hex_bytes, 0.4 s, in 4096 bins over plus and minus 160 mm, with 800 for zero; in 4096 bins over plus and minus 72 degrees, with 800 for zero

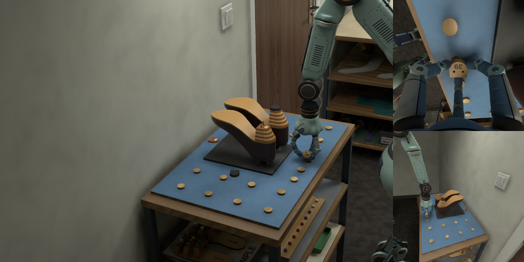R 319 960 1598, -1 100 0, -37 0 93, 33, tips 0 -25 146, 21 12 145, -21 12 146. Base. Camera 1001, -3 47 88, 100 7 0

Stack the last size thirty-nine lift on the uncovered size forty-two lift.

9198423468077F061BDFA800800800800800800800800800800800800
